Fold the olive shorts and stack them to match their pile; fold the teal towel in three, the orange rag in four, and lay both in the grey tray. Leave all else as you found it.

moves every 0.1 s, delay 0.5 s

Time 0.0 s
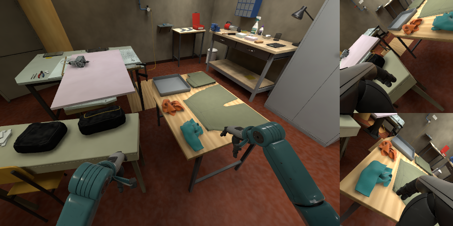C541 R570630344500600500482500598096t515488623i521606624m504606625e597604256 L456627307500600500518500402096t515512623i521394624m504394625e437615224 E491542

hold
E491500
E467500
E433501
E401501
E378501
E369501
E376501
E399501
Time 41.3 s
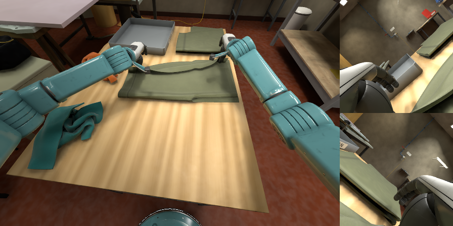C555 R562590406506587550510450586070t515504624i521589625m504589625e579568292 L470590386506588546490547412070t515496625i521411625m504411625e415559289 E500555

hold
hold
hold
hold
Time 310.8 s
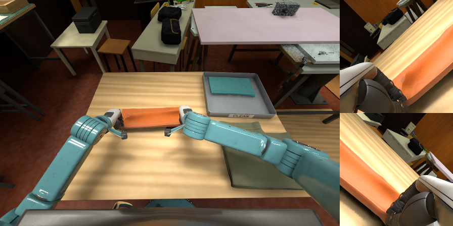C555 R516627330500600510496490599000t514537626i521549625m504550626e587589278 L446627326499599510507510401000t515464625i521452625m504451625e413604236 E500555

R502479513502501500500 L502478514502500500500
R503478514503501500500 L503479515503501500500
R503479514503501500500 L504479515503501500500
R504479515503501500500 L504479516503501500500
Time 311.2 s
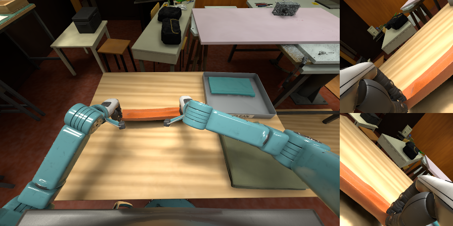C555 R516617335500599513496487599000t514537626i521549625m504550626e586585283 L446617331499599513507513401000t515464625i521452625m504451625e413603244 E500555

R504480515503500500500e502488509 L504480517503500500500
R504481515503500500500 L503481518503500501500
R505482515503501500500 L504481518503501501500
R507483514503501500500 L507483517503501500500
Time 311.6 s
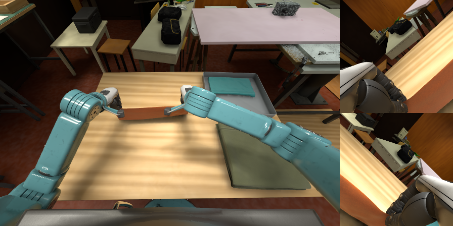C555 R517607342500599517498483599000t514537626i521549625m504549626e586582286 L448607338499598517506517402000t515464625i521452625m504451625e415601252 E500555

R509484513503501500500 L510484516503501500500
R512487511503501500500 L512486514503501500500
R513489509 L512489512503501500500
R511492507502501500500 L510492509
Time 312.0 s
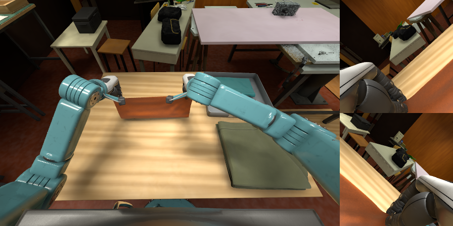C555 R519600348500598521499479598000t514536626i521549625m504549626e586577289 L449600345498598521505521402000t515464625i521452625m504451625e417598261 E500555

R508494505 L508494507502501500500
R505496503 L505497504
R502499501501500500500
L500500500
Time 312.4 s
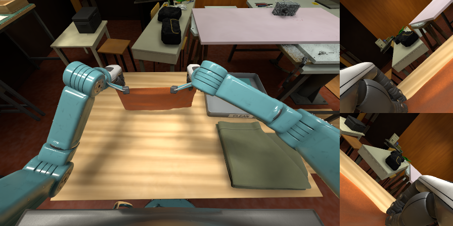C555 R523594353500597524500476597000t514536626i521549625m504549626e588574290 L453594351499597525504525403000t515465625i521452625m504451625e421596267 E500555

hold
hold
hold
hold
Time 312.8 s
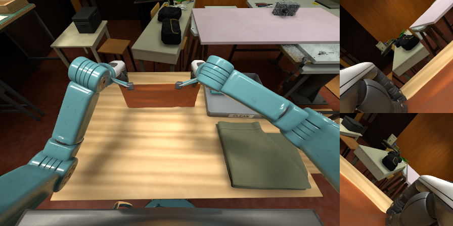C555 R525592355500597526500474597000t514536626i521549625m504549626e590574290 L456592353499597526503526404000t515465625i521452625m504451625e422595269 E500555

hold
R500500499 L500500499
R500503497 L500503497
R500507494 L500508494
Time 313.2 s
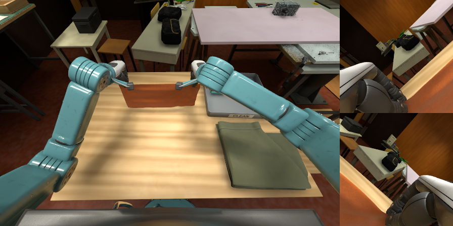C555 R525593354500596526500474596000t514536626i521549625m504549626e590574290 L456592353499596526503526404000t515465625i521452625m504451625e422595269 E500555

R500512490 L500512490
R500514487 L500514487
R500515486 L500514486
R500514485e505505493 L500514485
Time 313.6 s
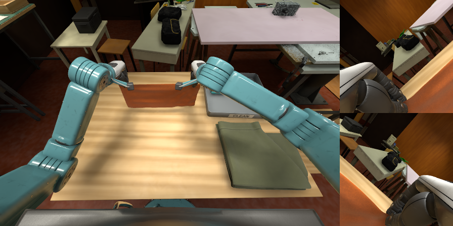C555 R525593354500596526501474596000t514536626i521549625m504549626e590574290 L456593353499597526503526404000t515465625i521452625m504451625e422596269 E500555

R500513484 L500513484
R500512483 L500512483
R500512483499500500500 L500512483
R500511483 L500512483
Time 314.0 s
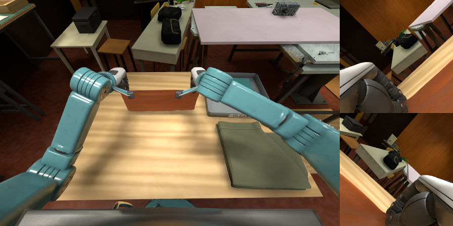C555 R525598349500596526500474596000t514536626i521549625m504549626e591578287 L456598348499596526503526404000t515465625i521452625m504451625e421599263 E500555

R500511483 L500511482
R500511482 L500511482
R500512482 L500511483e493503483
R500512483 L500512483
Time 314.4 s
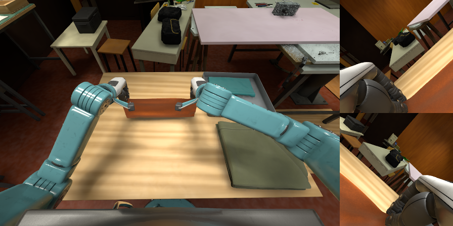C555 R525604342500597526501474597000t514536626i521549625m504549626e594580283 L456604341499596526503526404000t515465625i521452625m504451625e419602255 E500555

R500513484 L500512484
R500513484 L500513484
R500514485 L500514485
R500514485e504504492 L500515485
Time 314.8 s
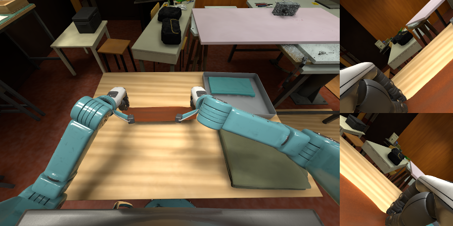C555 R526609334500597526500474597000t514536626i521549625m504549626e595583279 L456609332499596526503526404000t515465625i521452625m504451625e417604247 E500555

R500514486 L500515486
R500516486 L500516486
R500517487 L500516487
R500516487 L500516487
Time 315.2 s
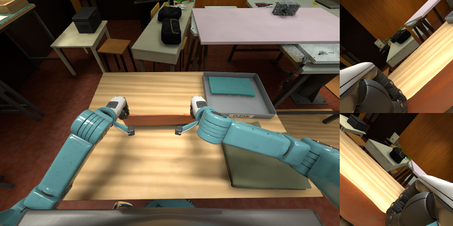C555 R526614328500597526500474597000t514536626i521549625m504549626e596587275 L456614327499596526503526404000t515465625i521452625m504451625e415605239 E500555

R500516488 L500517487
R500517488 L500517487
R501517488 L500517488
R500517488 L500517489
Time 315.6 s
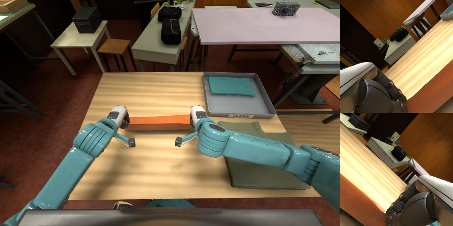C555 R526621322500597526500474597000t514536626i521549625m504549626e597589271 L456620321499596526503526404000t515465625i521452625m504451625e414605230 E500555

R500518489e502503493 L500517489
R500517490 L500517489
R500516491 L500516490
R500514491 L500514492e498498491
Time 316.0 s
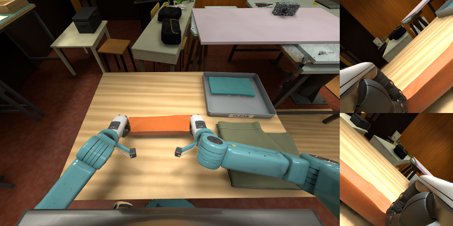C555 R526627317500597526501474597000t514536626i521549625m504549626e598592267 L456627315499596526503526404000t515465625i521452625m504451625e414604223 E500555

R500511494 L500511494e498498494
R500508496 L499509496e499499496
R500505498 Le500499497
hold
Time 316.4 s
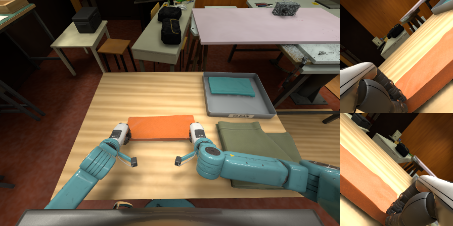C555 R526635312500597526501474597000t514536626i521549625m504549626e598593263 L456634311499596526503526404000t515465625i521452625m504451625e414603216 E500555

L500500500
hold
hold
hold
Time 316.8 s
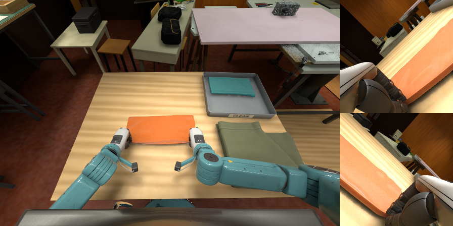C555 R526638310500597526501474597000t514536626i521549625m504549626e598594261 L456638309499597526503526404000t515465625i521452625m504451625e413603214 E500555

hold
R500499500t505534484i497480490m501491494 L500499500t504467485i497520490m501508495
Rt503517493i499495497m500503498 Lt502484493i499501499m501497498
Rt501496498i500513501m500514499 Lt501504499i500486501m500488500
Rt500487499i499519501m501518500 Lt500512499i500481501m500485500
Rt501484500i500520500m501516500 Lt500515500i500480500m500483501
Rt500489500i500512499 Lt500510500i500488499
Rt500496500i500504499m500503500 Lt500503500i500496499m500495500
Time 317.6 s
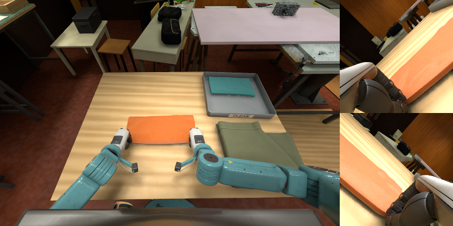C555 R526638310500597526500474597000t515537625i522549625m504550626e598594262 L456638309499597526503526404000t515465625i521452625m504451625e413603214 E500555

hold
Rt500501500i500499500 Lm500501500
R500499500t500501500 L500499500
hold
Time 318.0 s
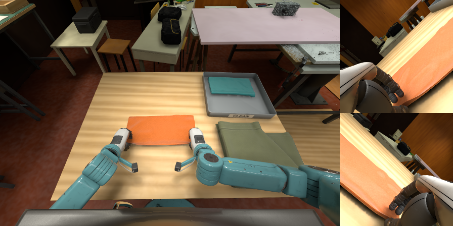C555 R526638310500597526501474597028t515525624i521568626m504568625e598594262 L456638309499596526503526404028t515475624i521432626m504433625e413603214 E500555

R500499500 L500499500
R500499500 L500499500
hold
R500495500500498500500 L500495500499501500500
R500487501498495500500 L501487500498505500500
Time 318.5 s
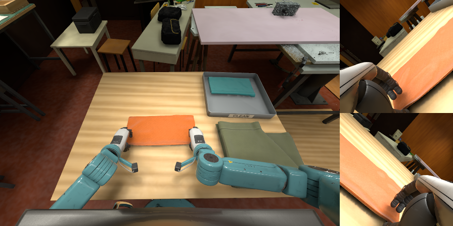C555 R526638310500597526500474597030t515524624i521569625m504570625e599594262 L456638309499596526503526404031t515476624i521430625m504431625e413603214 E500555

R499481503497491500500 L502481501497509500500
R498480505496488499500 L503480501495512500500
R496483507496486499500 L504483500495514501500
R494487509496484499500 L507487500496516501500
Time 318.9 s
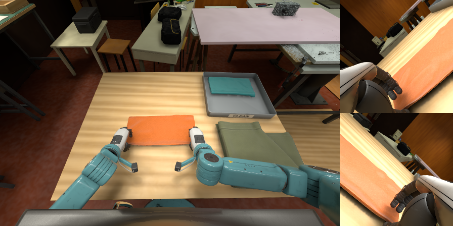C555 R526637310500597526499474597030t515524624i521569625m504570625e599594262 L456637309499597526502526403031t515476624i521430625m504431625e413603215 E500555

R492490512497484499500e508481517 L509490501497516501500
R491492515497484499500e505482518 L511492502498516501500
R489494517497484499500e502484518 L513494502497516501500
R488495518497484499500 L514495502497516501500
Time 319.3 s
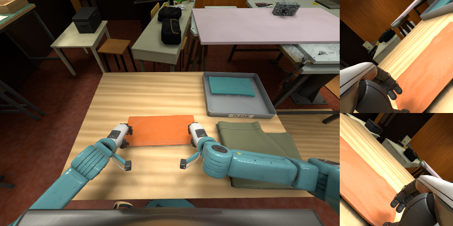C555 R525630312497598520484480596030t515524624i521569625m504570625e603588266 L458629309502598520486520403031t515476624i521430625m504431625e405600222 E500555

R487495519497484499500 L515495503497516501500
R486495519497484499500 L515496503497516501500
R485496518497485499500 L516496503497515501500
R485498517497485499500 L516498503497515501500
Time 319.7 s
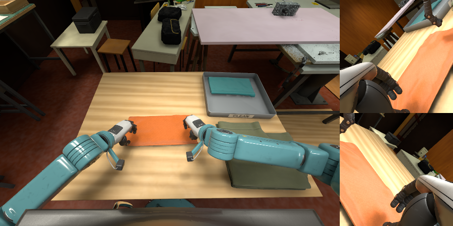C555 R521626318495599515461484591030t515524624i521569625m504570625e605581273 L462626309504599515464516408031t515476624i521430625m504431625e399596231 E500555

R486499514498484499500 L515498503498516500500
R486499512498484499500 L514499503498516500500
R486500511499484499500 L513500502498516501500
R487501510499484499500 L513501502499516501500
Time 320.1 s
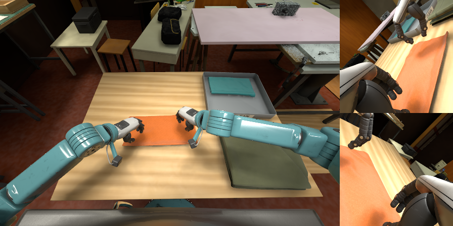C555 R515624325495599510441489580030t515524624i521569625m504570625e603575281 L469624310505599510443511418031t515476624i521430625m504431625e397594241 E500555

R487502509499484499500e487485516 L513502502499516501500
R487502509499485499500 L513503502499516502500
R486503509499485499500 L512504503500516502500
R486505508499484498500 L512505503500516501500
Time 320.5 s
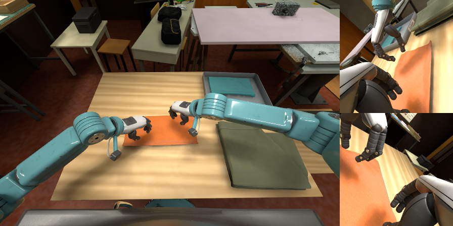C555 R508624331495600505422493562030t515524624i521569625m504570625e598570288 L475624311505600505424508436031t515476624i521430625m504431625e398592250 E500555

R486506508500484498500 L512506503499515501500
R486507508500484498500 L512506503499515502500
R486508507499484498500 L513507503499516502500
R485508506499484499500 L513509503499516501500
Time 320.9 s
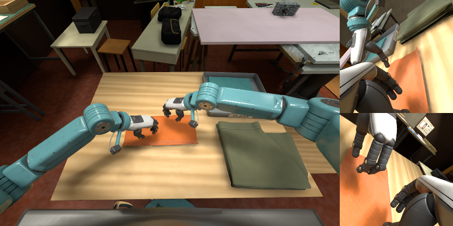C555 R503625334496600503411495545030t515524624i521569625m504570625e592565294 L480625312504600504412505453031t515476624i521430625m504431625e400590257 E500555

R486508505500485499500 L512509503499515501500
R487509504500486499500 L510508502499513501500
R489508504500489499500 L508507502500511501500
R492506503500491499500 L506506502500508501500
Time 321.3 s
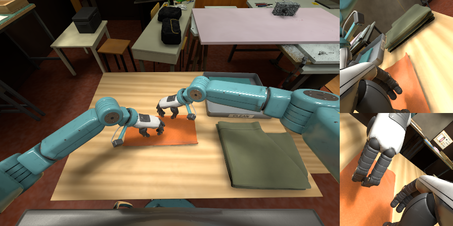C555 R497628337498600501403498523030t515524624i521569625m504570625e582564298 L485628314502600502403503474031t515476624i521430625m504431625e405590265 E500555

R495503501500494499500 L504504501500505501500
R498502500
L501500500500501500500
hold
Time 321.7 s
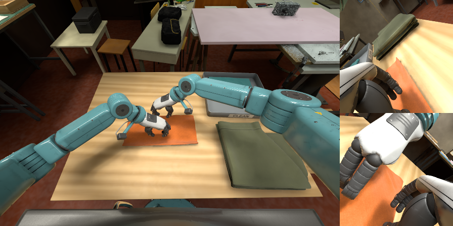C555 R491632339499600500400499504030t515524624i521569625m504570625e571566299 L490631315501600500400501493031t515476624i521430625m504431625e410589270 E500555

hold
R500503500 L500503500
R500506500 L500507499
R500510499 L500510498
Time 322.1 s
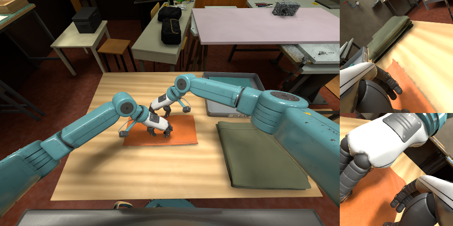C555 R490633339500600500400500498030t515524624i521569625m504570625e568567299 L491632315500600500400500498031t515476624i521430625m504431625e412589272 E500555

R500512499 L500512498
R499512499 L500512499
R499510499 L500511499
R499508499 L500508499
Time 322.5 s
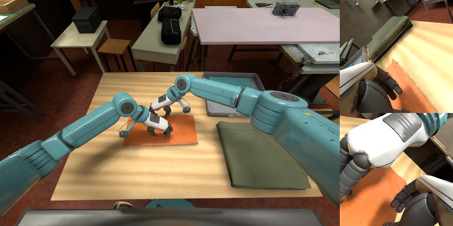C555 R490634339500600500400500498030t515524624i521569625m504570625e567567299 L491634315500600500400500499031t515476624i521430625m504431625e412589271 E500555

R500506500 L500506499
hold
Lt500498500i500501500m500501500
L499502500t501494499i500503500m500502500
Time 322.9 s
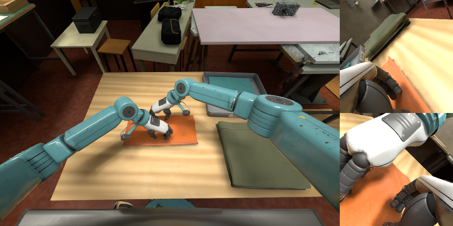C555 R490639339500600500400500498030t515524624i521569625m504570625e566570298 L491639314500600500400500499031t515476624i521430625m504431625e413591270 E500555

Lt501490498i500505499m500503499
hold
Rt500504500i500496500m500496500 Lt501486496i499510497m500505498
Lt502478492i499516495m500508497
Rt500504500i500496500m500496500 Lt502477490i499517494m500509497
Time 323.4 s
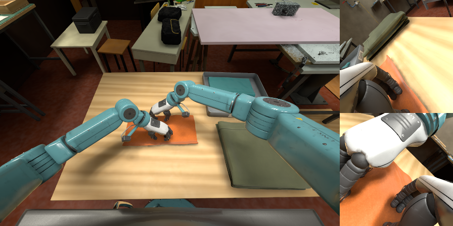C555 R490640339500600500400500498030t515524624i521569625m504569625e565570298 L491640314500600500400500499029t515475624i521431625m504431625e413591270 E500555

Rt500504500i500496500m500496500 Lt502483493i500512496m500508498
Rt500504500i500496500m500496500 Lt502484493i500513496m500506499
Rt500504500i500496500m500496500 Lt502483493
Rt500505500i500496500m500496500 Lt502482492i499515495m501505499
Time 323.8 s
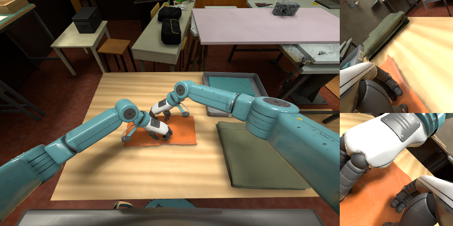C555 R490640339500600500400500498026t515526624i521566625m504567625e565570298 L491640314500600500400500499005t516459620i520441622m504437623e413591270 E500555

Rt500505500i500496500m500496500 Lt502481491i499517493m501506498
Rt500505500i500496500m500496500 Lm500507498
Rt500506500i500495500m500495500 L500501500t502480490i499518493m500507498
Rt500507499i500495500m500495500
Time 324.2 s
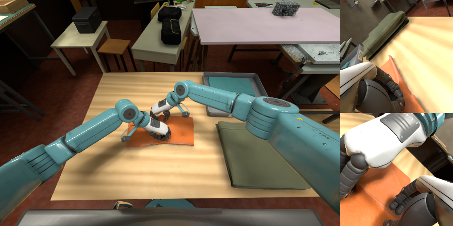C555 R490640339500600500400500499019t515529624i521562625m504563625e565570298 L491640314500600500400500499000t517456620i521442623m504443622e413591270 E500555

Rt500507499i500495500m500495500 Li498519492m501507497
Rt500507499i500495500m500495500 Lt502479490
Ri500494500m500495500 Lm500507497
Rt500506500i500493499m500495500 Li495516493m500508497
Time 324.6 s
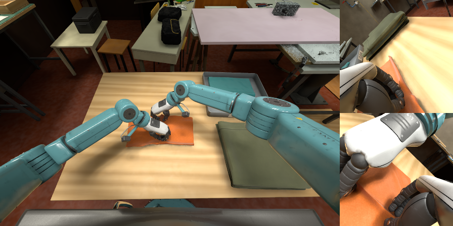C555 R490640339500600500400500499011t515532625i521558625m504559625e565570298 L491640314500600500400500499000t517455620i522442624m504445623e413591270 E500555

Rt500506500i500493498m500494500 Lt503480490
Rt501509497i499491497m500497498 Lt503479489
Rt502523491i498483493m500492496 Li494516493m500509496
Rt504534483i496475488m501488493
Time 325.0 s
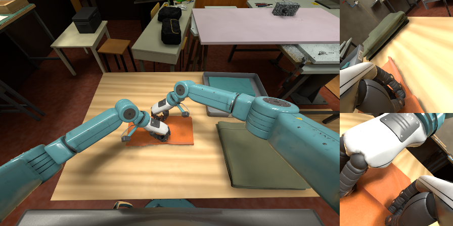C555 R490640339500600500400500498002t515537625i521554626m504553626e565570298 L491640314500600500400500499000t516454620i526445624m505445623e413591270 E500555

Rt505537482i495474487m501487493 Li495517492
Ri493477488 Lt505478489i498519491
Ri495476487
Rt505536482
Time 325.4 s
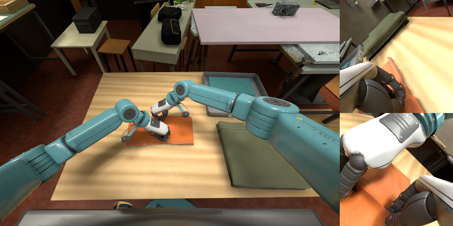C555 R490639339500600500400500498000t515538626i522552626m504551626e565570298 L491640314500600500400500499000t516454620i525446624m504445624e413591270 E500555

Lm502510496
hold
hold
Lm501511495
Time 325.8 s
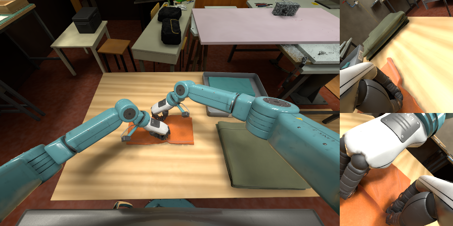C555 R490640339500600500400500499000t515539625i522550626m507551626e565570298 L491640314500600500400500499000t513454620i520444625m503445624e413591270 E500555

hold
hold
hold
hold
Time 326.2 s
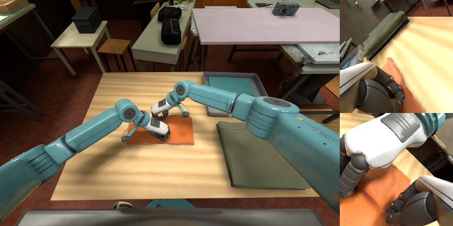C555 R490640339500600500400500499000t515540625i522550626m507551626e565570298 L491640314500600501400500499000t514453621i523446624m505445625e413591270 E500555

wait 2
R501499500 L500498499
R501494500 L500493499
R501488501e506491504 L500488499
R501484501e507489505 L500484499
R500483501e506490504 L500483499
R500483501e506491503 L500483500
R501484501e505491503 L500485500
R501486501 L500486499
